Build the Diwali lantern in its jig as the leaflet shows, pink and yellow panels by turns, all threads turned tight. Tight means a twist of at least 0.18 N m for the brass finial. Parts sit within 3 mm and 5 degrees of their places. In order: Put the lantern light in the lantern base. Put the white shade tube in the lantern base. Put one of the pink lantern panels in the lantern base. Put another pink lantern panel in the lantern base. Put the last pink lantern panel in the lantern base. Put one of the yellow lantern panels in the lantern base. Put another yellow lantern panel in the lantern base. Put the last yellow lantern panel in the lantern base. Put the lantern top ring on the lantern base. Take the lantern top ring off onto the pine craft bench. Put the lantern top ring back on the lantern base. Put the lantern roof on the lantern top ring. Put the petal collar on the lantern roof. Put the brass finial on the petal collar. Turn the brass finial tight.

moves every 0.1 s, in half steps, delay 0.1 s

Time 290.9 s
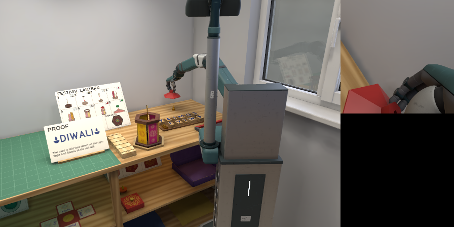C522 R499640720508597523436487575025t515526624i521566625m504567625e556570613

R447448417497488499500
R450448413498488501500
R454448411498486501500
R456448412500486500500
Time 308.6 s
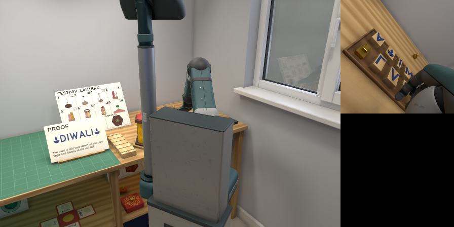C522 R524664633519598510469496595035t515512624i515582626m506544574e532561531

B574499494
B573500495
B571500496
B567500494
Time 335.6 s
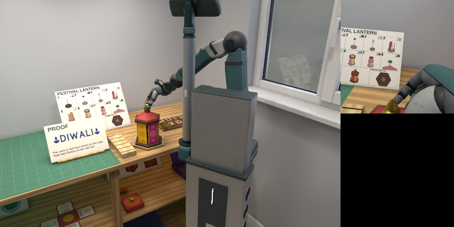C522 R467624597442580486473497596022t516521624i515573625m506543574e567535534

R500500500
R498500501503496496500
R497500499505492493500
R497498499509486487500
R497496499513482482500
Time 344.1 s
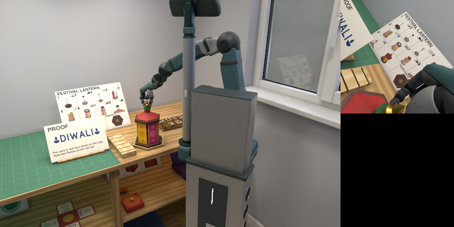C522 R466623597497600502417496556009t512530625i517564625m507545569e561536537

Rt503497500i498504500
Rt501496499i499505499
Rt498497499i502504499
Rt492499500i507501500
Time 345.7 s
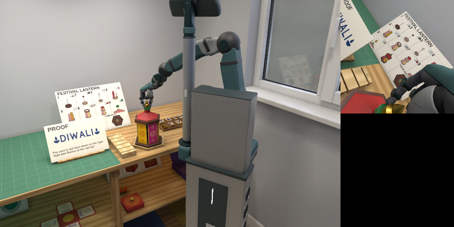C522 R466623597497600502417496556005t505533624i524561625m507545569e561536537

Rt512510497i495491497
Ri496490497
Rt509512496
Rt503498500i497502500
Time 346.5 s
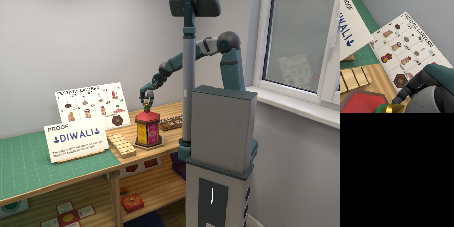C522 R466623597497600502417496556015t514526624i516568625m507545569e561536537

Rt485506500i514494500
Rt489508500i511492500
Rt496509499i503492499
Rt505511499i497490498
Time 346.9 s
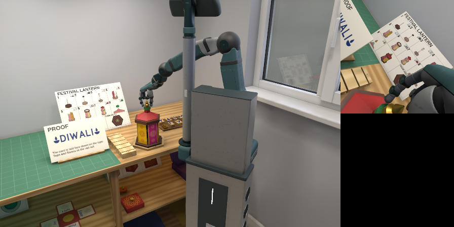C522 R466623597497600502417496556007t499531625i531562625m507545569e561536537

Rt509512499i493488497
Rt511507500i495492498
Rt510506499i495493497
Ri495493497
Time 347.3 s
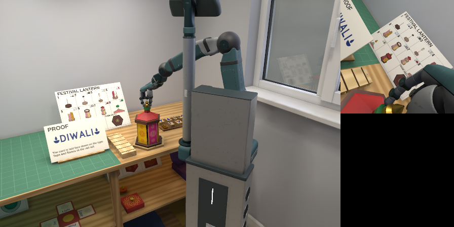C522 R466623597497600502417496556002t502535625i528559625m507545569e561536537

Rt511507498i495493497
Rt511508498i494492497
Rt512509497i494492496
Rt512510496i494491496
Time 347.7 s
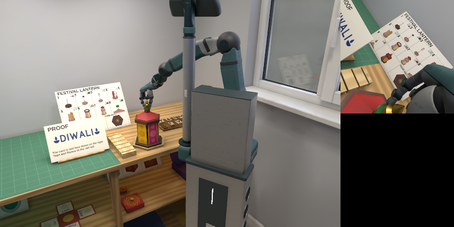C522 R466623597497600502417496556006t506532624i523562625m507545569e561536537

Rt511511496i495490496
Rt510512496
Rt504500500i498501500
Rt502497500i499504500
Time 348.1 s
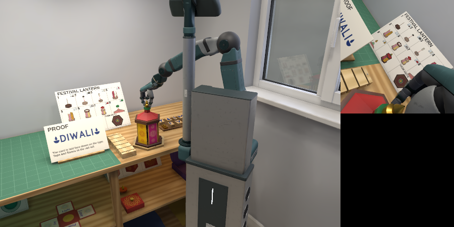C522 R466623597497600502417496556010t514529624i515564625m507545569e561536537

Rt501496500i500505500
Rt497497500i503503500
Rt491500500i509500500
Rt486504500i513496500
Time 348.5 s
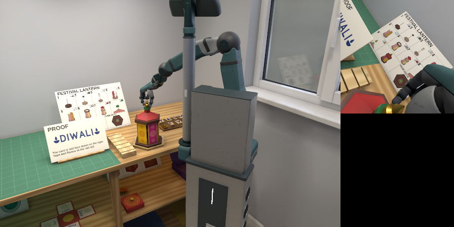C522 R466623597497600502417496556016t512526624i519568625m507545569e561536537

Rt486507500i513493500
Rt493508500i507493500
Rt501510499i499491499
Rt508512498i494488497
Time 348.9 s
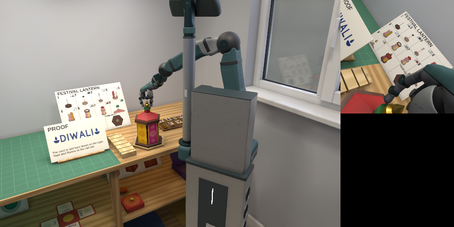C522 R466623597497600502417496556006t499532625i531561625m507545569e561536537

Rt509511498i493489496
R500500500t510507499i495492497
Ri495493497
Rt511507499i495493497
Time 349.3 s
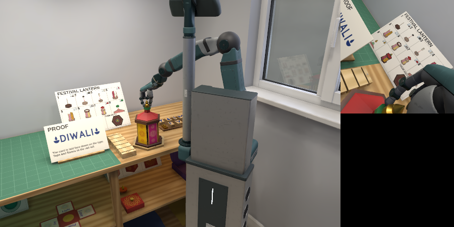C522 R466623597497600502417496556002t502535624i527559625m507545569e561536537

Rt511507498i494493497
Rt512508498i494492497
Rt512509497i494492497
Rt512510497
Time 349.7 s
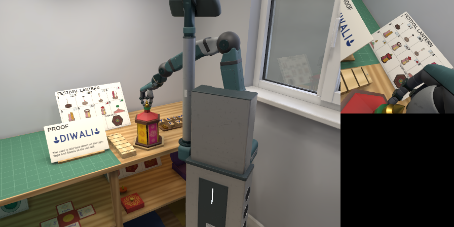C522 R466623597497600502417496556007t507531624i521562625m507545569e561536537

Rt511512496i497490496
hold
Rt503498500i498503500
Rt501495500i499505500
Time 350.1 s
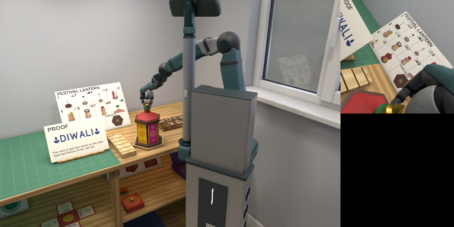C522 R466623597497600502417496556010t514529624i516564625m507545569e561536537

Rt499496500i501505500
Rt493498500i506502500
Rt488503500i512498500
Rt485507500i513494500
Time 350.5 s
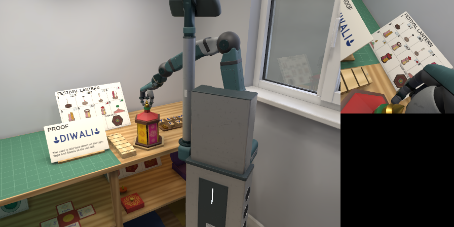C522 R466623597497600502417496556016t508526625i522568625m507545569e561536537

Rt490508500i509492500
Rt498509499i502491499
Rt506511499i496489498
Rt510512498i494488497
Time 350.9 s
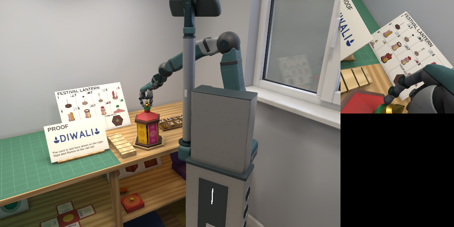C522 R466623597497600502417496556002t500534624i530559625m507545569e561536537

Rt510507500i495492498
Rt510506499i495493497
Rt510506499i494493497
Rt511507498
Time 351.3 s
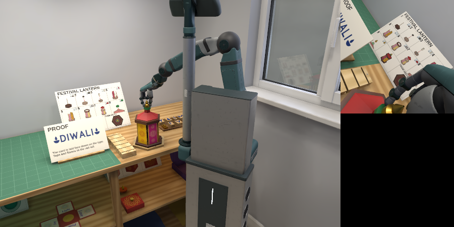C522 R466623597497600502417496556003t503534624i526560625m507545569e561536537

Rt511508497i494493496
Rt512509497i494492496
Rt512510497i494491497
Rt511511497i495490497
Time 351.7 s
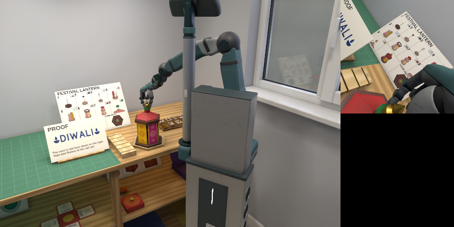C522 R466623597497600502417496556009t509530624i519563625m507545569e561536537

Rt510512496
Rt504499500i498501500
Rt502496500i500505500
Rt500496500
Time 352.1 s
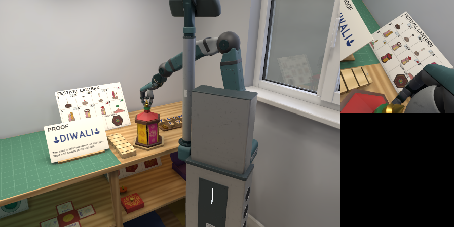C522 R466623597497600502417496556011t515528624i515565625m507545569e561536537

Rt496498500i504503500
Rt490501500i510499500
Rt485505500i513495500
Rt487507499i512493499
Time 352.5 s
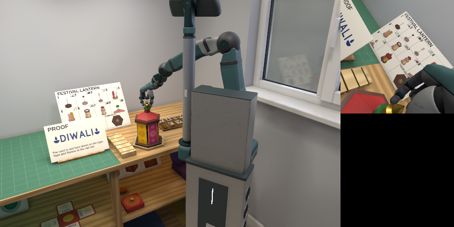C522 R466623597497600502417496556014t506527625i525567625m507545569e561536537

Rt494509499i505492499
Rt503511499i498491498
Rt509512499i494488497
Rt511508500i495491498
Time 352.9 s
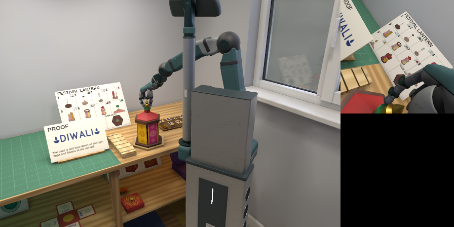C522 R466623597497600502417496556001t500535624i529559624m507545569e561536537

Ri495492498
Rt510507499
Rt510507498i494493497
Rt512507497i494493496
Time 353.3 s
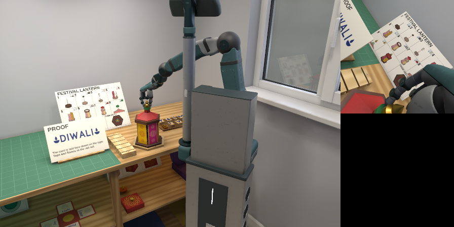C522 R466623597497600502417496556003t503534624i526560625m507545569e561536537

Rt512508497i493493496
Rt512509497i494492497
Rt511511497i495491497
Rt510512497i497490497
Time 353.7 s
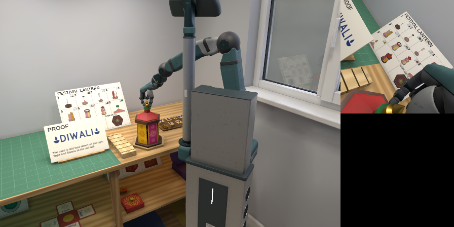C522 R466623597497600502417496556009t509530624i519563625m507545569e561536537

Rt505500500i497501500
Rt503497500i498503500
Rt501496500i499505500
Rt498497500i502504500
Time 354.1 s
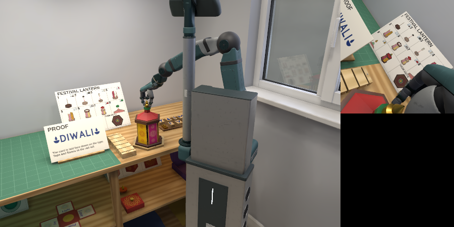C522 R466623597497600502417496556014t515527625i515567625m507545569e561536537

Rt492499500i508501500
Rt487503500i513497500
Rt486507500i513493500
Rt492508499i508492499
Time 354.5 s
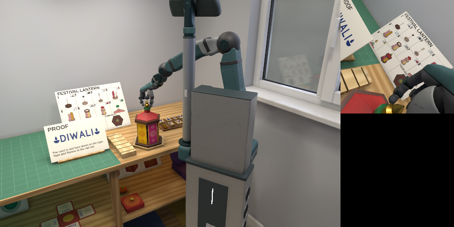C522 R466623597497600502417496556014t505527625i526567625m507545569e561536537

Rt500510499i500491499
Rt507512499i495489498
Rt509512498i493489497
Rt510507499i495492497
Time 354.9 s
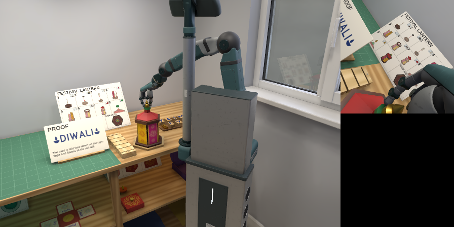C522 R466623597497600502417496556001t501536624i528558625m507545569e561536537

Ri496493497
Rt511506499i496493497
Rt511507498i495493497
Rt512508498i494493497
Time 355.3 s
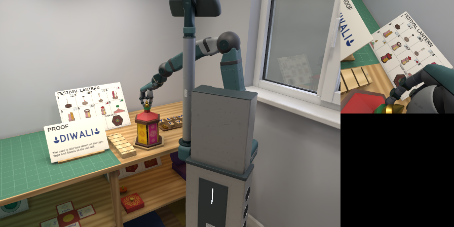C522 R466623597497600502417496556004t504533624i525560625m507545569e561536537

Rt512509497i494492496
Rt512510497i494491497
Ri495490497
Rt509512496
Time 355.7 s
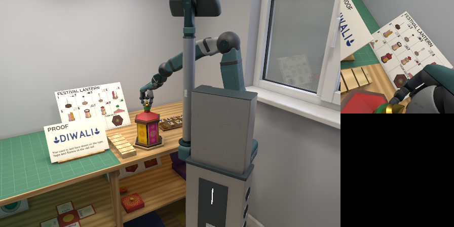C522 R466623597497600502417496556009t511530624i517564625m507545569e561536537

Rt504499500i498502500
Rt502496500i499505500
Rt500496500i501505500
Rt495498500i506503500
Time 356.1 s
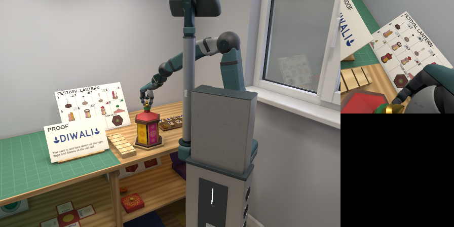C522 R466623597497600502417496556015t515526624i515568625m507545569e561536537

Rt489502500i511498500
Rt485506500i513494500
Rt488508499i510492499
Rt496509499i504492499
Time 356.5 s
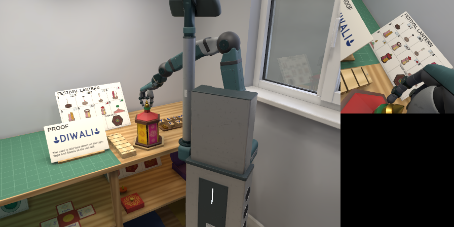C522 R466623597497600502417496556011t502529625i528565626m507545569e561536537

Rt505510499i497490498
Rt510512499i494489497
Rt510507500
Rt510507499i495493497
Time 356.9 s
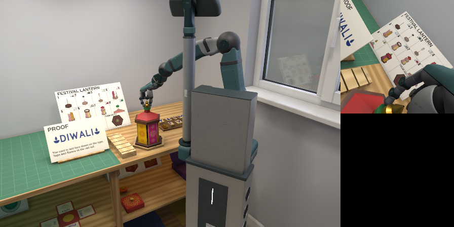C522 R466623597497600502417496556001t502535624i528558625m507545569e561536537

Rt510507499
Rt511507498i494493497
Rt511508498i494493497
Rt512508497i494492497
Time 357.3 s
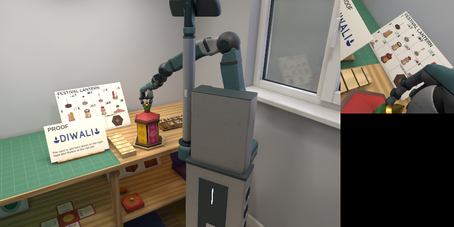C522 R466623597497600502417496556004t504533624i525561625m507545569e561536537

Rt512509497i494491497
Rt512511497i495490497
hold
Rt504500500i497501500
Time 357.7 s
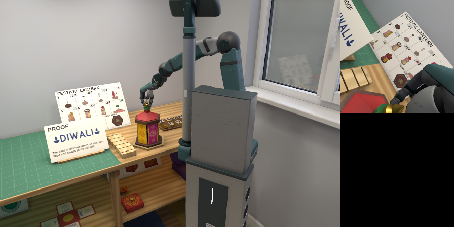C522 R466623597497600502417496556010t512530625i517564625m507545569e561536537

Rt502497499i498504499
Rt501496499i499505499
R500502500t497497499i503504499
Rt491500500i509501500
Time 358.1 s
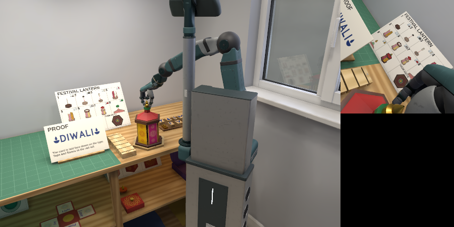C522 R466623597497600502417496556015t515526624i515568625m507545569e561536537

Rt486504500i513496500
Rt487507500i513493500
Rt493508500i507492500
Rt502510500i500491499
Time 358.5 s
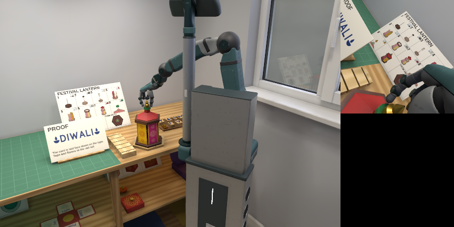C522 R466624597497600502417496556009t500530624i530564625m507545569e561536538

Rt508512499i494488498
Rt509511498i493489497
Rt510507499i495492498
Ri495493497
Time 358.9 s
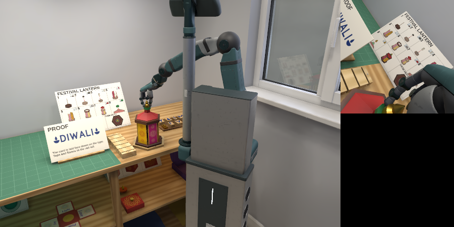C522 R466624597497600502417496556001t502535624i527559625m507545569e561536538

Rt511507499
Rt511508498i494493497
Rt512508497
Rt512509497i494492497
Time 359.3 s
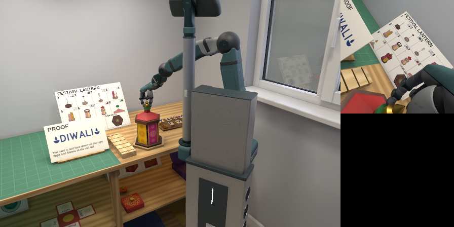C522 R466624597497600502417496556006t505532624i523561625m507545569e561536538

Rt512510497i495491497
Rt511512497i496490497
hold
Rt503498499i498503499
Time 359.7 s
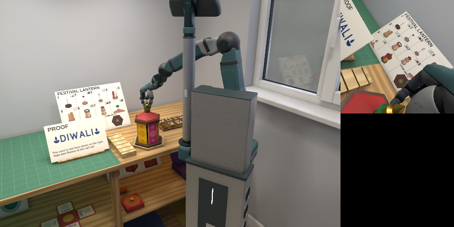C522 R466624597497600502417496556010t513529625i517564626m507545569e561536538

Rt502496499i499506499
Rt499496499i501505499
Rt493498500i506502500
Rt487503500i511497500
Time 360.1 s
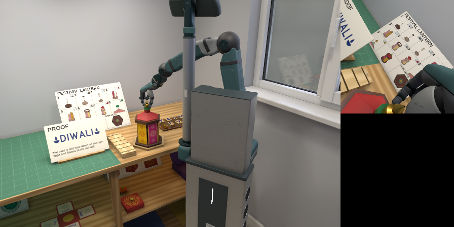C522 R466624597497600502417496556016t513525624i518569625m507545569e561536538

Rt485507500i513494500
Rt490508500i509493500
Rt499509500i503492500
Rt506511499i496489498
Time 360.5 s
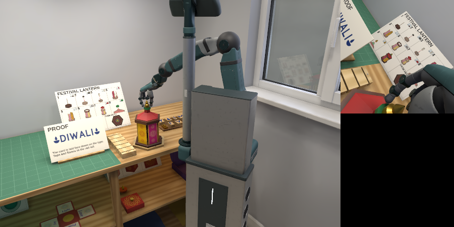C522 R466624597497600502417496556005t499533624i530561625m507545569e561536538

Rt510512499i494488497
Rt510507500i495492498
Rt510507499
Rt510507499i495493497
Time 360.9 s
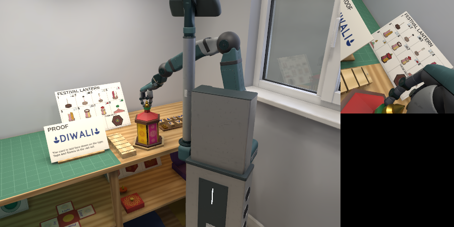C522 R466624597497600502417496556002t503535624i527559625m507545569e561536538

Rt511507498i494493497
Rt512508497i494493496
Rt512509497i494492496
Rt512510497i494491497
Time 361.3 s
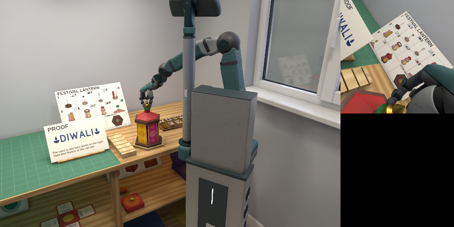C522 R466624597497600502417496556007t507531624i522562625m507545569e561536538

Rt511511497
Ri497490497
Rt504499499i497502499
Rt503496499i499505499
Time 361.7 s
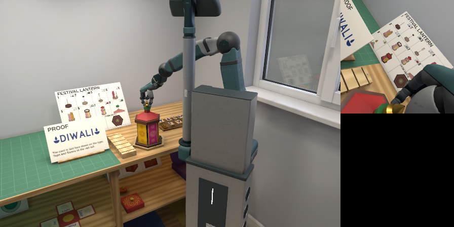C522 R466624597497600502417496556010t513529625i516564625m507545569e561536538

Rt501496500i500505500
Rt496498500i504503500
Rt490501500i510499500
Rt486505500i514495500
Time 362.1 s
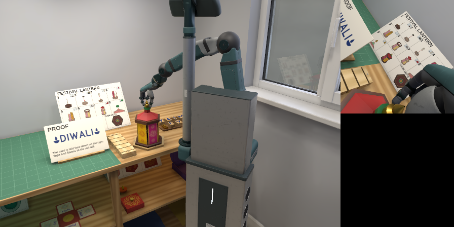C522 R466624597497600502417496556016t513526624i518569625m507545569e561536538

Rt487507500i512493500
Rt494508500i505492500
Rt503511499i498490498
Rt509512499i494488497
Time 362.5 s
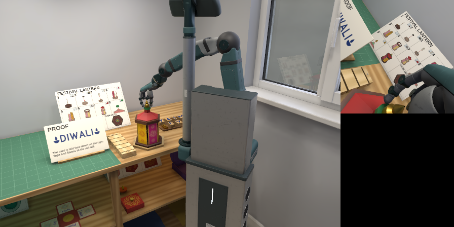C522 R466624597497600502417496556002t500534624i530559625m507545569e561536538

Rt511508500i494491498
Rt510507499i495493498
Ri495493497
Rt510507498i495493497
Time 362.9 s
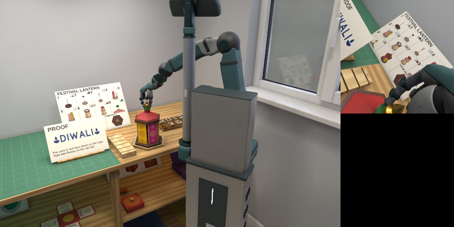C522 R466623597497600502417496556003t503534625i527559625m507545569e561536538

Rt511508498i494493497
Rt512509497i494493496
Rt512510497i494492497
Rt512511496i495491496
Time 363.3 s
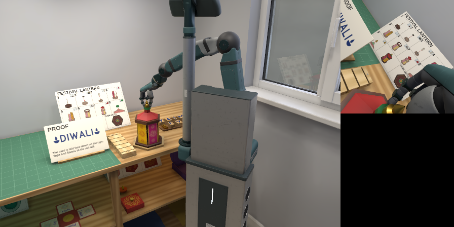C522 R466624597497600502417496556007t507531624i521562625m507545569e561536538

hold
Rt505500500i497501500
Rt502497500i498503500
Rt501496500i499505500
